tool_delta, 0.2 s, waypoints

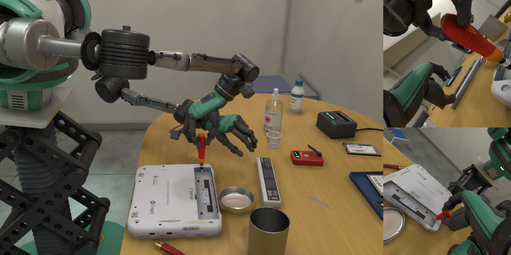R 26 449 846, -2 100 0, -99 -2 -15, 13, tips 15 32 124, 24 57 125, 5 64 125, -10 43 56, -22 42 51. L 153 505 901, 68 69 -25, -47 67 57, 44, tips 15 -17 124, 23 -76 125, 6 -76 125, -10 -40 66, -22 -39 59. Camera 574, 0 43 90, 100 0 0

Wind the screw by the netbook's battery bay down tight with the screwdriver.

R500500500500500500488t499525490i499496499m500480490r500500500l500500500 L500500500500500500501t500500500i500500500l500500500
